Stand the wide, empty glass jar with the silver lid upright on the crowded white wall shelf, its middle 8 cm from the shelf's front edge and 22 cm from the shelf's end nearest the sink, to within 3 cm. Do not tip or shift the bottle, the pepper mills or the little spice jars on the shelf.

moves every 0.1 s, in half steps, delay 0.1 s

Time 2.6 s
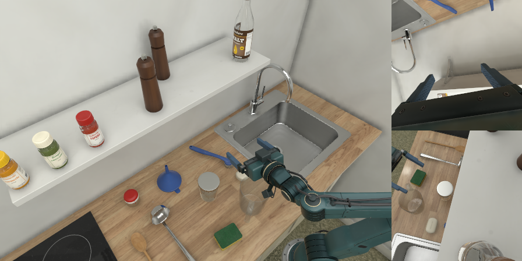C547 R531664381455530584412502453110

hold
R496506498505496490500
R489518494511488474500
R478532488520480451500
R471542483528472436500
R467548482531468428500
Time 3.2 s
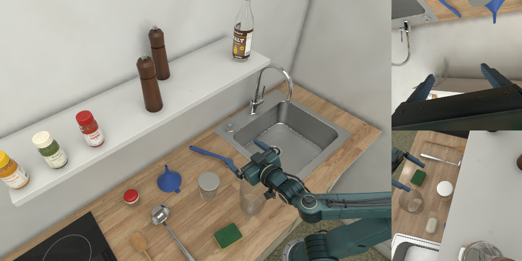C547 R527670379454532583423533445110

R467550484533466426500
R467552484533466424500
R467552484533466424500
R470552485533466424500
R469552487534466425500
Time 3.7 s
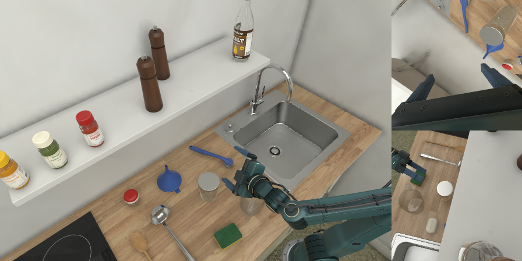C547 R519682375454539579479582447110

R471554489534466425500
R471554489533466424500
R473554492533466424500
R472554493533466424500
R473554497531466425500
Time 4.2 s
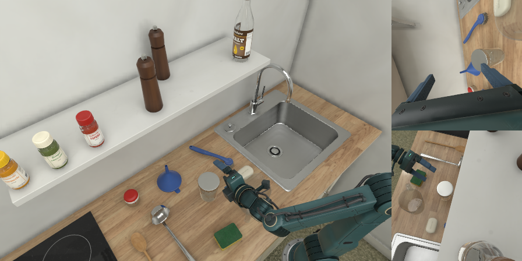C547 R512696373458545579548585477110

R473556497531466425500
R477556502531466425500
R480556505530466423500
R481556512530468423500
R484556515529468425500
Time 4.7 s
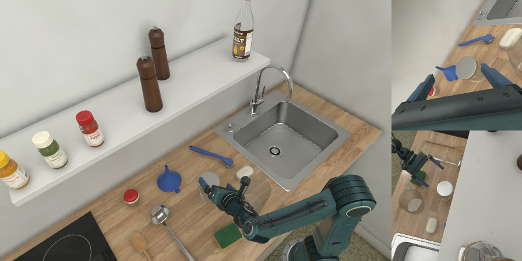C547 R506709374467549581591538515110

R487548515525472436500
R492534512519480453500
R497520508510488472500
R498508504505494487500
hold
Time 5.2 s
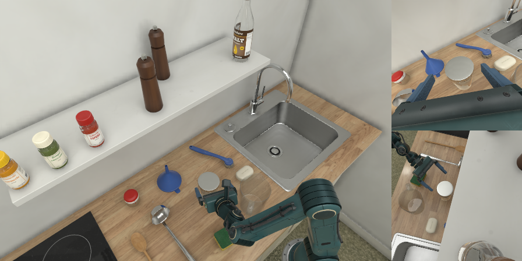C547 R504717376472549583595500532110

hold
R501502501
R500510506
R498520510499502501500
R495536518
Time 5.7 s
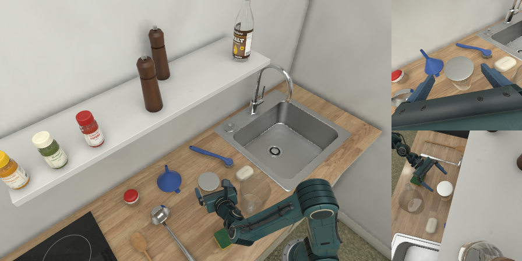C547 R504718377472548583595500533110

R495550527
R493560534
R492558532
R492552529
R492544527
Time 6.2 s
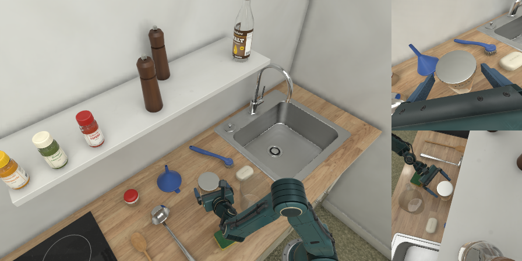C547 R502732385472549583595500532110

R493534522
R495526518
R497516511
R497510508500500500460
R498506504500500500460
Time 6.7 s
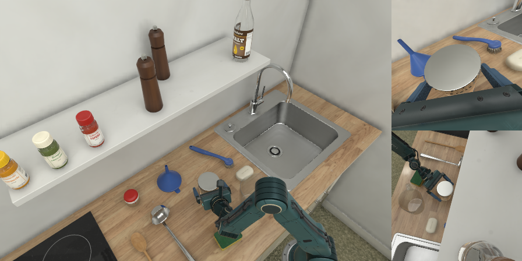C547 R501738388472549583595500532110

R500504503500500500460
hold
R500500500500500500460
R500500500500500500460
R500500500500500500490
R500500500500500500490
R500500500500500500490
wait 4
R500488500
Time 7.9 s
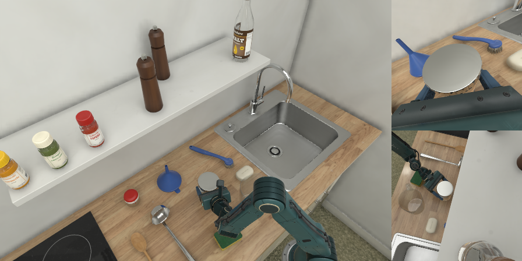C547 R501739389472549583595500532083

R500474500
R500452500500496500500
R500434500500492500500
R506412503501488501500
R511396506501484501500
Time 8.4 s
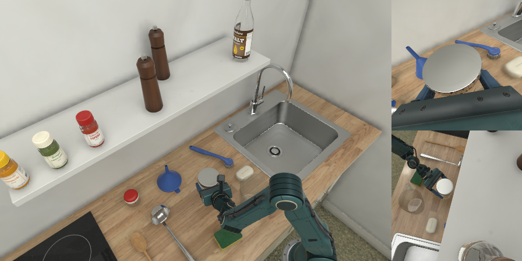C547 R501726389468549581593500536083

R518386511501482501500
R522384512500482500500
R525386515500484500500
R529386517500486500500
R530386518501486501500
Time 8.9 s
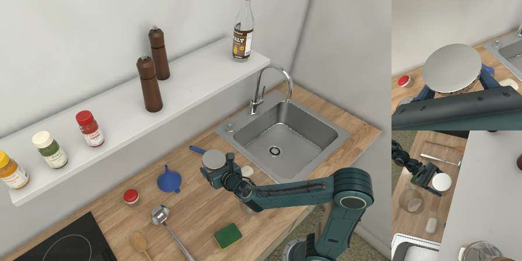C547 R507699392457549576587500549083

R530388515501488501500
R530388515500490503500
R529388517497494506500
R530386521494498511500
R527388521492500515500
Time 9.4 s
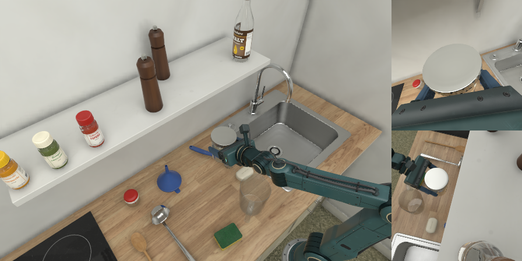C547 R514671397450549571583505555083

R527388524491500514500
R524388526494500511500
R523388528495500507500
R521388529498498504500
R521388529501494499500
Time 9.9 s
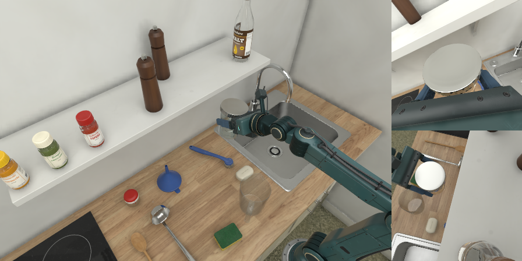C547 R520644403446549568582515555083

R521388529504492496500
R521388529509490492500
R520388531513490488500
R519398529513490488500
R517410525510492491500
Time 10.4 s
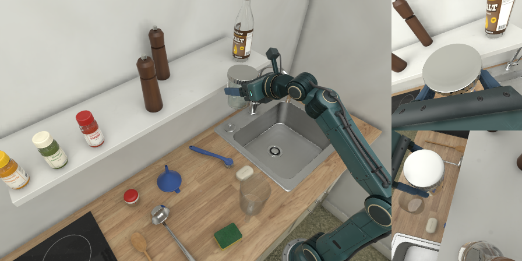C547 R525619409444549567579505562083

R513436518506494495500
R508456512
R504478507
hold
R500498500
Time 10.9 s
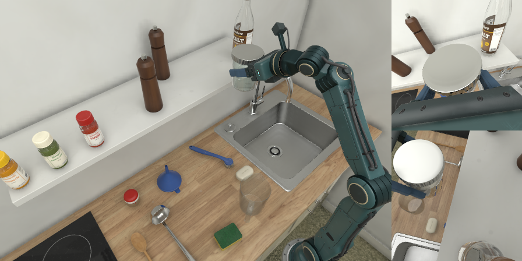C547 R528608413444549567576500565083

hold
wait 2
R493498507
R482500519
R466502540
R452504557
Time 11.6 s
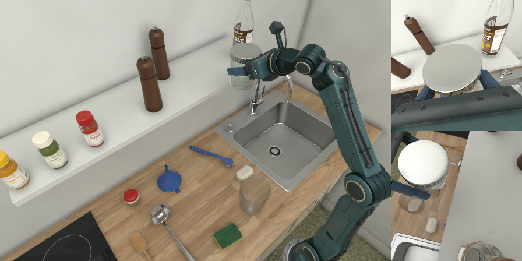C547 R524608416444549567576500564083

R440506574
R436506578503502500500
R436506575
R443506566
R454510556500500500500
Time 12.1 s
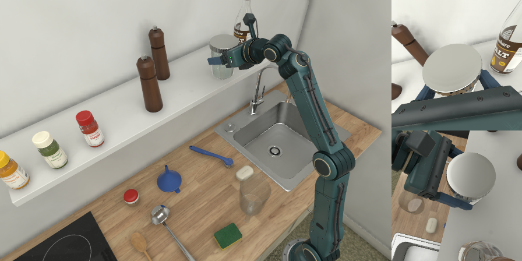C547 R509610434444549567577500564083

R464512541
R478514526
R489514515
R497512506
R499510501
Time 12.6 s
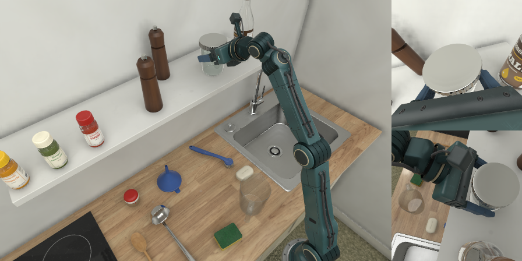C547 R504613441444549567577500564083

hold
R501502499
hold
hold
hold
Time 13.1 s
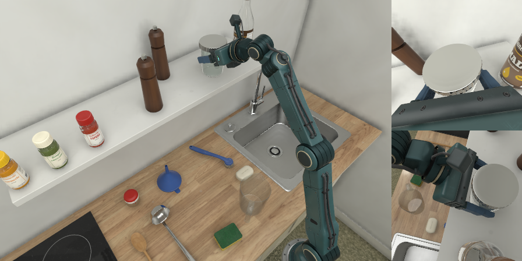C547 R504614441444548567577500564083

R500504500500500500516
hold
hold
hold
hold
hold
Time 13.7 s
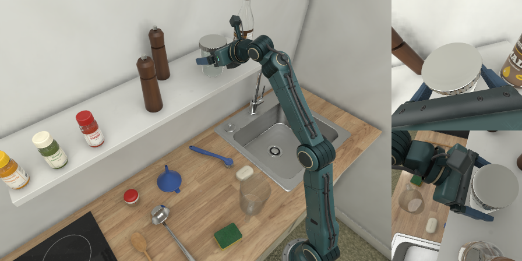C547 R504614441444548567577500564099

R503498497
R507496490
R519494477
R533490462
R546486444
R558482430
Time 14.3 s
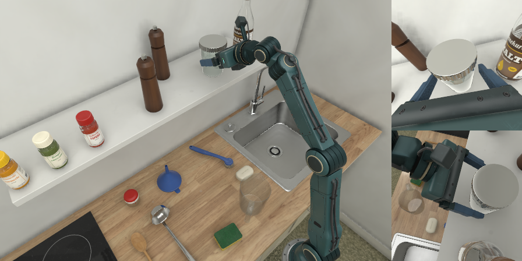C547 R510612434444548568577500564099

R566480421499500499511
R569480418
R557486432
R540490449
R522496471
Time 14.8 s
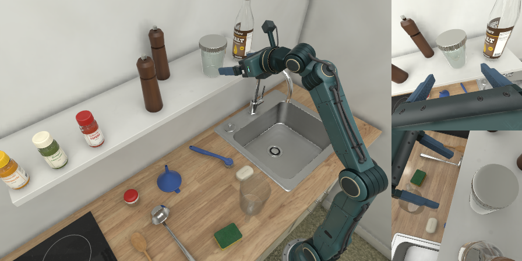C547 R524608416444548567577500564110

R510498488
hold
hold
hold
hold
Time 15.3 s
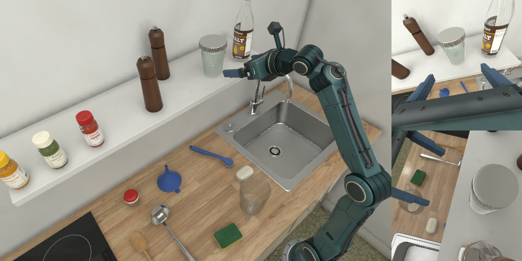C547 R525608415444549567577500564110

hold
hold
hold
hold
hold
